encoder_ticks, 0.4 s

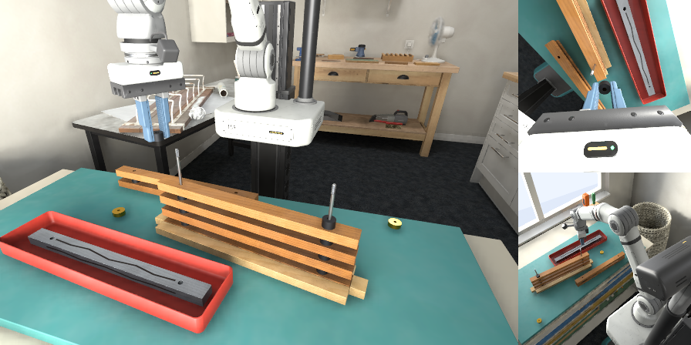R joints -2 30 94 0 56 -63, 620 19 247, 1 0 -100, 91 -41 1, 21. Torso joints 546. Base. Camera 1041 369 429, -84 -30 -45, -34 94 1
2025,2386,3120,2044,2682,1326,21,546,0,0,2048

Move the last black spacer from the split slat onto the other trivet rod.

1992,2373,3165,2044,2651,1324,0,546,0,0,2048
